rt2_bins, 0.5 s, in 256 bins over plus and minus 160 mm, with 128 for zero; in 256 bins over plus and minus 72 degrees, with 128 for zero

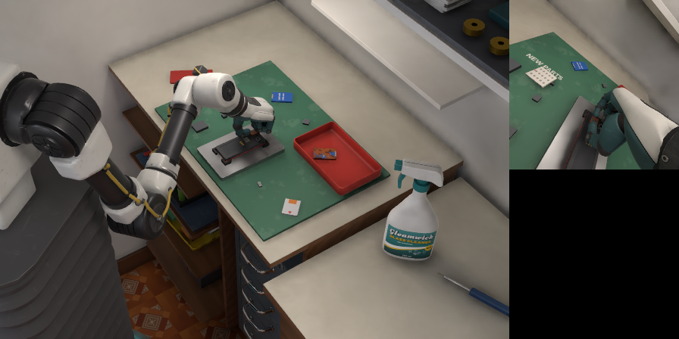R 481 -334 928, 0 0 -100, 81 -59 0, 4, tips 18 33 107, 19 59 108, 6 44 67, -10 40 60, -21 40 54. Base. Camera -716 -800 2172, 64 25 -73, 35 -94 -1

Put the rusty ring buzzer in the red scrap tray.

0 128 128 136 128 128 128 253 128 127 128 128 128 128 128 128 129 127 129 128 128 128 129 128 128 128
